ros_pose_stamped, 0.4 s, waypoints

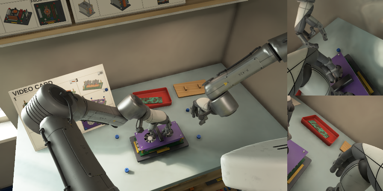R 567 -186 923, 0 0 -100, 100 0 0, 32, tips 15 27 134, 25 74 135, 7 75 135, -11 43 71. L 564 4 903, 0 -1 -100, 0 100 -1, 32, tips 15 -26 134, 26 -75 136, 7 -75 136, -11 -44 69. Base. Camera 33 223 1734, 67 -19 -72, -31 -95 -3
right_pose: {position: {x: 0.5666, y: -0.1860, z: 0.9230}, orientation: {x: -0.706, y: -0.708, z: 0.001, w: 0.001}}
right_gripper: {position: 0.0316}
right_thumb: {thumb_x: 0.0147, thumb_y: 0.0267, thumb_z: 0.1340}
right_index: {index_x: 0.0255, index_y: 0.0745, index_z: 0.1352}
right_middle: {middle_x: 0.0066, middle_y: 0.0747, middle_z: 0.1352}
right_ring: {ring_x: -0.0108, ring_y: 0.0434, ring_z: 0.0711}
left_pose: {position: {x: 0.5644, y: 0.0042, z: 0.9030}, orientation: {x: -0.002, y: -1.000, z: 0.005, w: 0.002}}
left_gripper: {position: 0.0324}
left_thumb: {thumb_x: 0.0146, thumb_y: -0.0262, thumb_z: 0.1342}
left_index: {index_x: 0.0255, index_y: -0.0748, index_z: 0.1356}
left_middle: {middle_x: 0.0067, middle_y: -0.0748, middle_z: 0.1359}
left_ring: {ring_x: -0.0109, ring_y: -0.0436, ring_z: 0.0693}
base: {forward: 0.0000, left: 0.0000, turn_left: 0.000}

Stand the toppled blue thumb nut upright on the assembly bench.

right_pose: {position: {x: 0.6049, y: -0.1905, z: 0.9082}, orientation: {x: -0.854, y: -0.519, z: 0.001, w: 0.003}}
right_thumb: {thumb_x: 0.0145, thumb_y: 0.0270, thumb_z: 0.1339}
right_index: {index_x: 0.0255, index_y: 0.0743, index_z: 0.1357}
right_middle: {middle_x: 0.0066, middle_y: 0.0753, middle_z: 0.1350}
right_ring: {ring_x: -0.0108, ring_y: 0.0434, ring_z: 0.0710}
left_pose: {position: {x: 0.5594, y: 0.0151, z: 0.9349}, orientation: {x: -0.011, y: -1.000, z: 0.005, w: 0.002}}
left_gripper: {position: 0.0327}
left_thumb: {thumb_x: 0.0151, thumb_y: -0.0264, thumb_z: 0.1343}
left_index: {index_x: 0.0255, index_y: -0.0751, index_z: 0.1356}
left_middle: {middle_x: 0.0067, middle_y: -0.0749, middle_z: 0.1359}
left_ring: {ring_x: -0.0109, ring_y: -0.0436, ring_z: 0.0706}
base: {forward: 0.0000, left: 0.0001, turn_left: 0.000}
